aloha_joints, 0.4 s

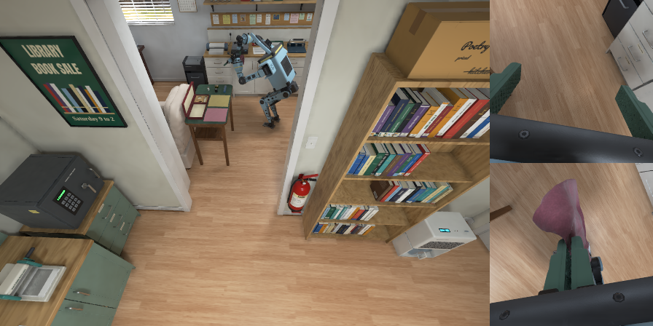R joints 150 3 -89 63 -75 107 -119, 564 -14 231, 7 -11 -99, 0 -99 11, 3. L joints 91 14 -17 107 22 -106 17, 658 204 188, 76 -11 -64, -14 -99 0, 108. Torso joints 281. Base. Camera -728 2655 1430, 28 -58 -77, -91 -41 -2
[1.591, 0.249, -0.291, 1.867, 0.388, -1.854, 0.301, 0.98, 2.615, 0.060, -1.553, 1.105, -1.314, 1.861, -2.079, 0.03, 0.281, 0.000, 0.000, 0.000]

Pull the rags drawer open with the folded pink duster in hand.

[1.592, 0.249, -0.291, 1.867, 0.387, -1.854, 0.301, 0.98, 2.614, 0.060, -1.552, 1.107, -1.314, 1.859, -2.080, 0.00, 0.281, 0.009, -0.028, 0.145]
